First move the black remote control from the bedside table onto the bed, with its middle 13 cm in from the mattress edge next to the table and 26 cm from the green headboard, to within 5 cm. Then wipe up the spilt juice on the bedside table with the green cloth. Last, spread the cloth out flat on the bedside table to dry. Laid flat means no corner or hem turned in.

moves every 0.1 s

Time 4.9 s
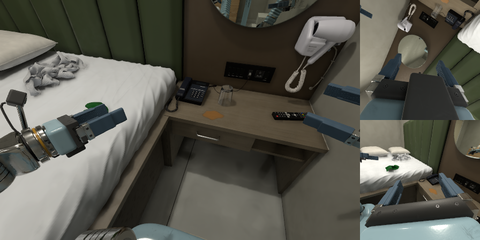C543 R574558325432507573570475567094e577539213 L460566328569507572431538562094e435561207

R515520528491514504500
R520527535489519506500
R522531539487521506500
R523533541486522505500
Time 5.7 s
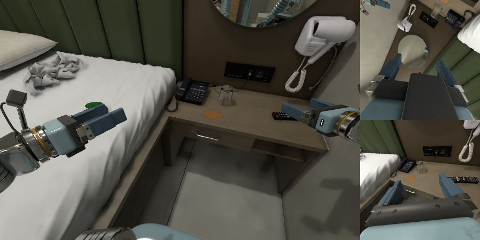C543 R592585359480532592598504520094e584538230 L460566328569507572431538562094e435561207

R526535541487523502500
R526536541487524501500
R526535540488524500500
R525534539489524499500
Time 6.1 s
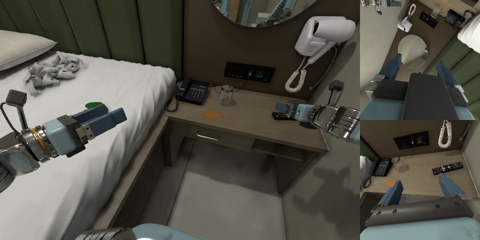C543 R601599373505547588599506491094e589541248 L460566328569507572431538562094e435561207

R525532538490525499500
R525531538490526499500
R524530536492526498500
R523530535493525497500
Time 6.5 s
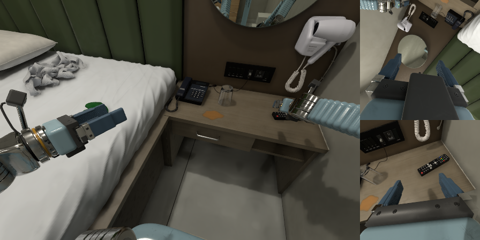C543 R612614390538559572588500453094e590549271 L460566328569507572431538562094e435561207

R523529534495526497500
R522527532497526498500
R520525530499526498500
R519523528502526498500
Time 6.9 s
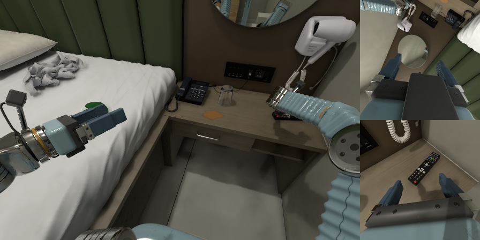C543 R622626403561561550566496425094e585564295 L460566328569507572431538562094e435561207

R516521526504524498500
R512516520504520499500
R509511513504514499500
R505504507503508499500
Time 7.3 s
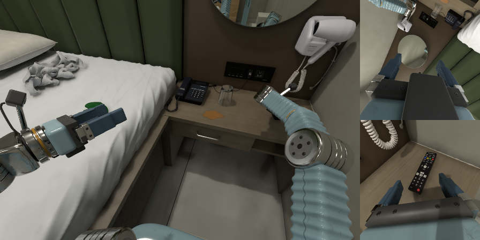C543 R626633411573558536545499411094e579583310 L460566327569507572431538562094e435561206

hold
hold
hold
hold
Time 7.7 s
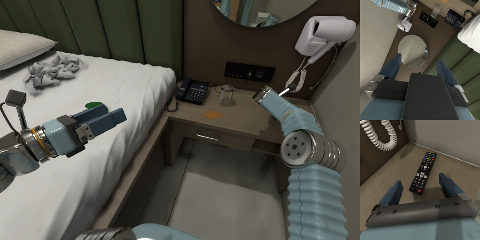C543 R626633411574558536544500410094e578585311 L460566327569507572431538562094e435561206

hold
R500498499
R500497499
hold
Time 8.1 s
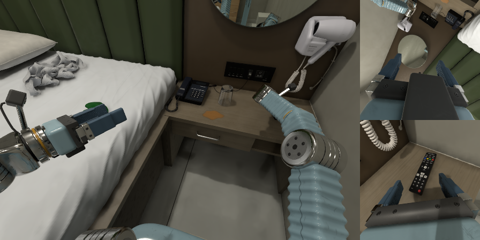C543 R626633411574558536544500410094e578585311 L460566327569507572431538562094e435561206

hold
hold
R503503502
R508509505
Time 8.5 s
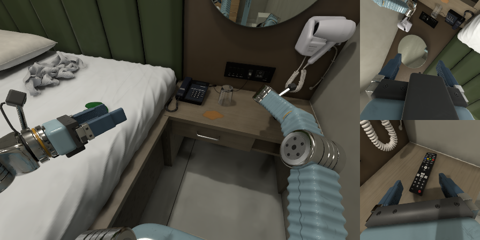C543 R627634412574558536544500410094e578586312 L460566327569507572431538562094e435561207

R513516508
R516520510500499500500
R516521509
R513519506
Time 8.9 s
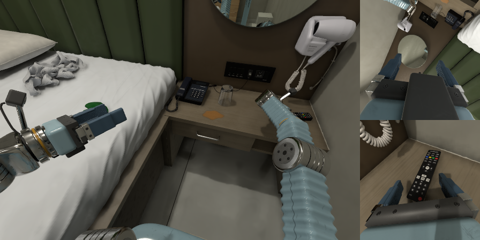C543 R633642416573558536544500410094e579597315 L460566327569507572431538562094e435561206

R509514502
R505509500
R502504499
hold
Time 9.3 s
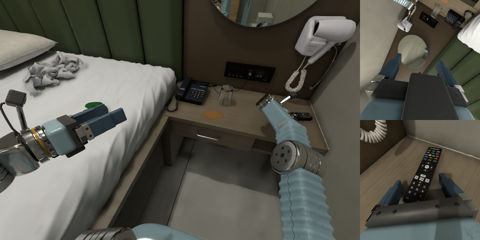C543 R635646416573558536545500410094e579602316 L460566327569507572431538562094e435561206

hold
R500498499501500500460
R500498499501500500460
R500498500500500500460
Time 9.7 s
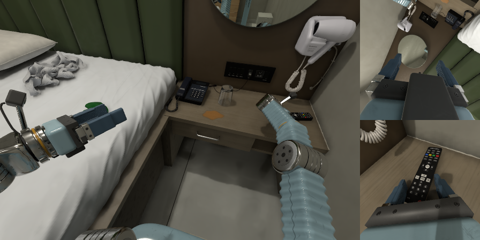C543 R635646416573557537545500410065e580601316 L460566327569507572431538562094e435561206

R500498500500500500469
R500499499500500500500
hold
hold
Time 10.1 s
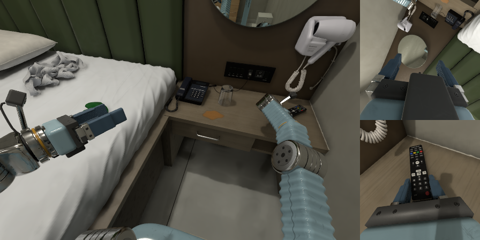C543 R635646416573557537545500411047e580601316 L460566327569507572431538562094e435561206

R500499499500500500492
hold
hold
R500495497 L502499500501501501500
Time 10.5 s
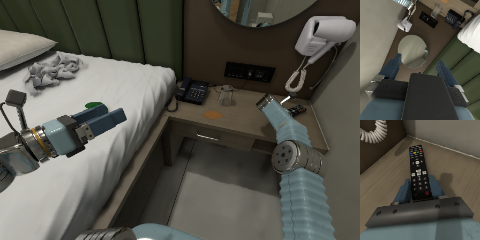C543 R635646416573557537545500411046e580601316 L460566327569507572431538562094e435561206

R498490494 L504500502502502502497
R495482490499497500500 L508500506503503503500
R492478487497494499500 L511501508504505505500
R490478484495490499500 L515502511506506507500
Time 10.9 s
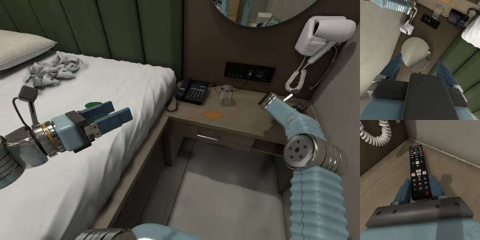C543 R633640412571558539550497413046e582590312 L464567330573508568433531568091e431559210

R486483484494486499500 L516504513507507508500
R484484483493483498500 L518504514507508508500
R482485483494482498500 L518504514507508508496
R481484482495481498500 L519504514507508509500
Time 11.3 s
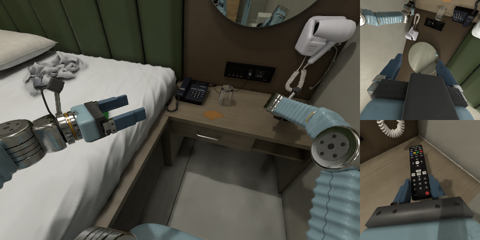C543 R626634405562560550569489428046e585573302 L472569337579511561438516577087e423555220

R481484482496481498500 L518504514507508509495
R480483482496481497500 L518504514507508509500
R478483483497481497500 L518504514507508508500
R476483486499481497500 L518504514507508508500
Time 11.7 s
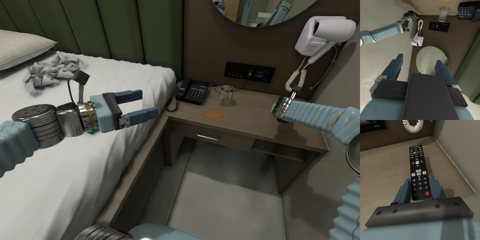C543 R618628398549560563585483450046e588561289 L479571343584515552447500585086e419550232

R474484489500480497500 L518504514508507508500
R472484492500480497500 L518504515508507509500
R471484493500481497500 L518504514507508509496
R470483494501481496500 L518504514507508508500
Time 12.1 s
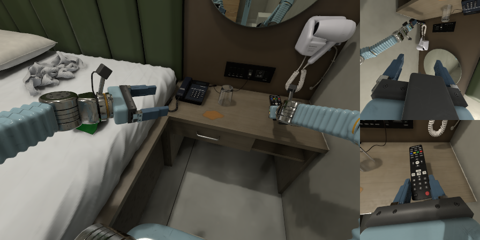C543 R608623395535559573594479472046e589553280 L486573349587520545456487589082e418546245

R469483494502480496500 L518504514507508508500
R469483494502480496500 L518504515507508508500
R470483493502481496500 L518504515507508509500
R469483493503481496500 L517504514507508509500
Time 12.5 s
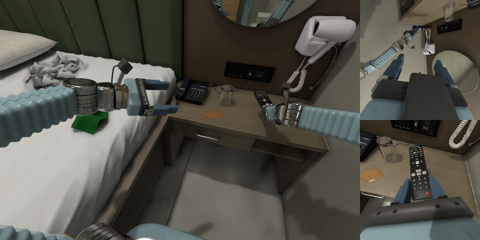C543 R593616391514555582596473501046e589549272 L494576356589528536472472592082e420542258

R469483493503481496500 L517504513507508508496
R470483493503481495500 L517505514507508508500
R470483493503481495500 L517505515508507508500
R469483492504481495500 L517504515508507509500
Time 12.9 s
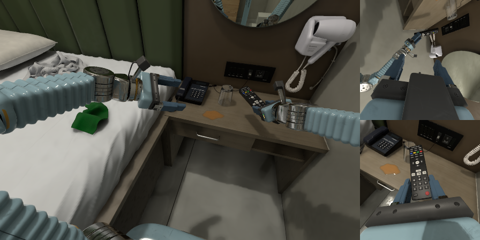C543 R581610389495552586590466526046e589546266 L501579362589535529486459590078e425539269

R469482492504481495500 L517504515507508509500
R470483491504481495500 L517504515507508509500
R469483492504481495500 L517505514507508508496
R470483491504482494500 L517505514507508508500
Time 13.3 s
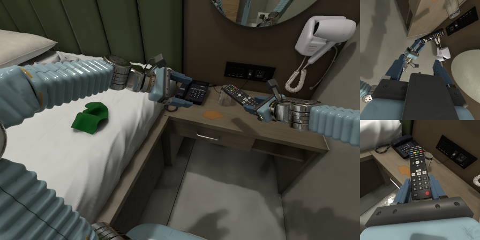C543 R568604385476548584577457547046e589545262 L508581368587544523503450587074e430539280

R470483491504482494500 L517505515507508508500
R470483491504481495500 L517504515508507508500
R471484491505482495500 L517504515508507509500
R471484491505482494500 L516504515507508509500
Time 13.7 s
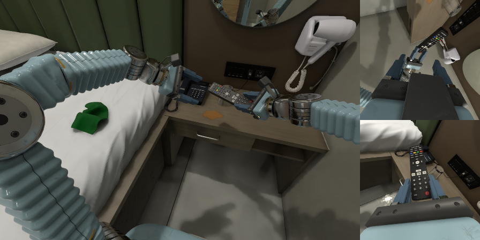C543 R557599382460546579562450561046e588543260 L515583374584551519517443581074e436539290

R471485490505482494500 L515504515507508508500
R472485490505482494500 L514503513506507507497
R475486491505484495500 L512502510505505506500
R480489493503488496500 L509501507504503504500
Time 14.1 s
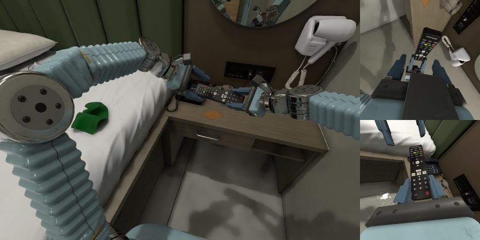C543 R545593378444546569538440570046e587543260 L521585380579559515532439573071e443540298

R487492496502492498500 L505501504503502502500
R494495498 L502500502
hold
R499498499 L500498499500500500500
